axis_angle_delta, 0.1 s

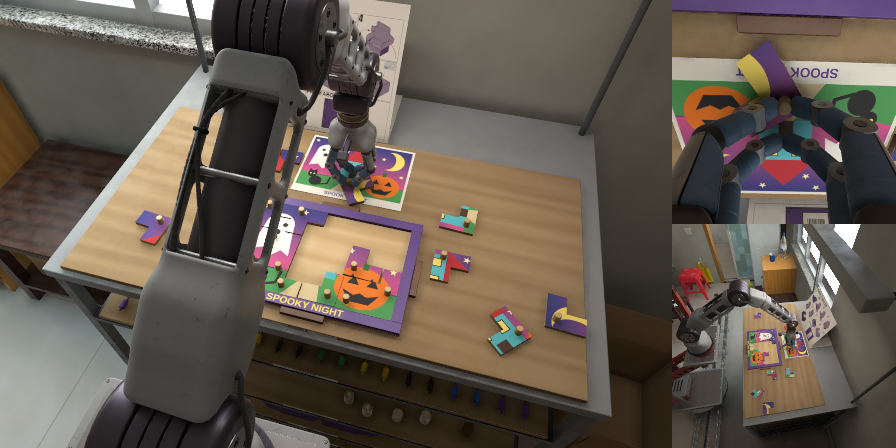R 884 -26 919, 0 0 -100, -4 100 0, 7, tips 18 -11 146, 18 12 146, -18 4 144, -18 -8 145. Base. Camera 156 -192 1677, 60 17 -78, 26 -97 -1

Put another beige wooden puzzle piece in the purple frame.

position: 0.0 0.0 1.4; gripper: 0.0; thumb: 0.0 0.9 -0.4; index: 0.0 -1.1 -0.4; middle: 0.0 -0.8 -0.4; ring: 0.0 0.7 -0.3
